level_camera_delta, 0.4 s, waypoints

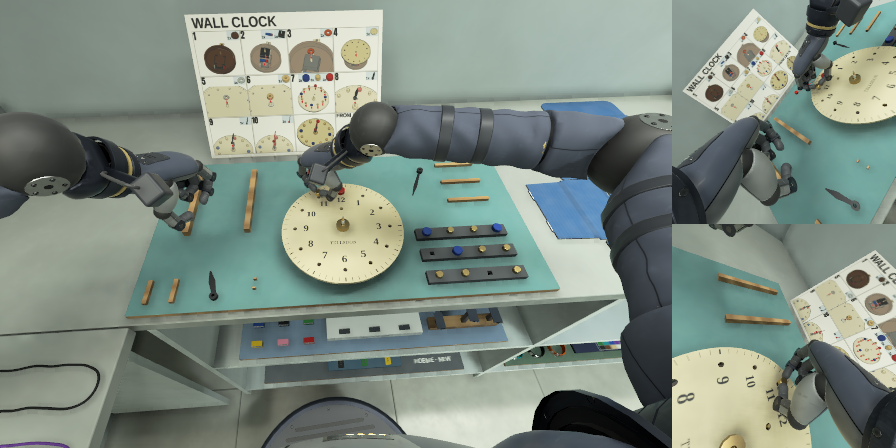R -34 462 420, 0 100 -1, -76 0 65, 2, tips 18 34 106, 18 57 108, 7 45 63, -10 43 56, -22 42 51. L -220 378 305, 0 100 0, -36 0 -93, 11, tips 17 -29 107, 18 -65 108, 7 -44 74, -10 -41 66, -21 -39 60. Camera 518, 0 80 60, 100 0 0

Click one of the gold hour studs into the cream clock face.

R501507500500500500499t500510495i502488493m500500500r500500500l500500500 L500500500500500500501t501500500i500500500m500500500r500500500l500500500
